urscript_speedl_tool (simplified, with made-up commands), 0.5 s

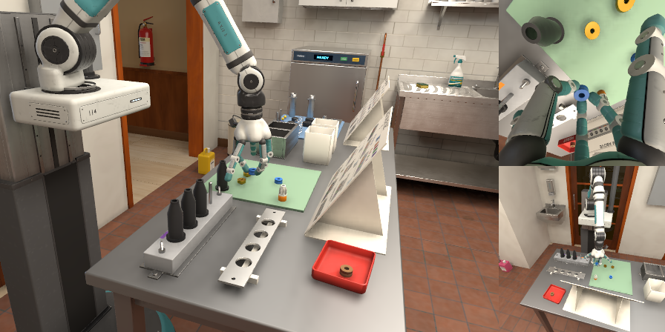R 28 393 997, 7 100 -2, 94 -7 -33, 22, tips 0 -20 147, 109 -36 133, 11 15 147, -11 15 147, -107 -34 134. Base. Camera 1348, 1 36 93, 100 -4 0

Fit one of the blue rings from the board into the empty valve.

speedl(in_tool([-0.193, -0.076, -0.120, 0.00, 0.00, 0.00]), a=5)
rq_move(243)
set_thumb([0.000, 0.000, 0.000])
set_index([0.000, 0.000, 0.000])
set_middle([0.000, 0.000, 0.000])
set_ring([0.000, 0.000, 0.000])
set_little([0.000, 0.000, 0.000])
set_base([0.000, 0.000, 0.000])
